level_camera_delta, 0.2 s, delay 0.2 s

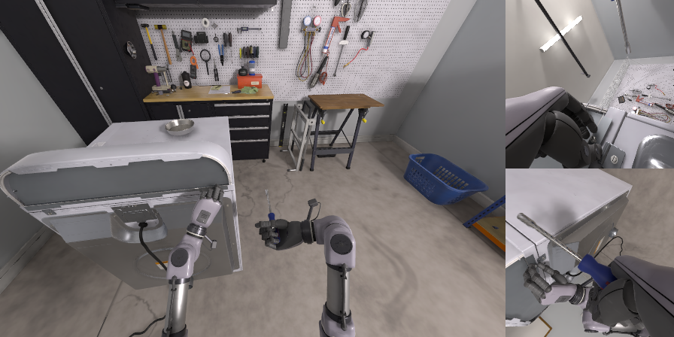R 9 459 284, -94 -33 5, -31 94 16, 0, tips 19 63 106, 21 39 65, 5 38 65, -11 33 58, -27 36 53. L -141 482 437, -3 8 100, -57 82 -8, 16, tips 15 -31 124, 22 -62 125, 5 -62 125, -11 -40 66, -27 -37 59. Base. Head 0 40. Camera 1385, 0 64 77, 100 0 0

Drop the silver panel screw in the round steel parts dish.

R500500500500500500501t506521481i499496499m500504495r500502498l500501499 L500500500500500500491t500495500i500503500m500504500r500500500l500500500 B500500500
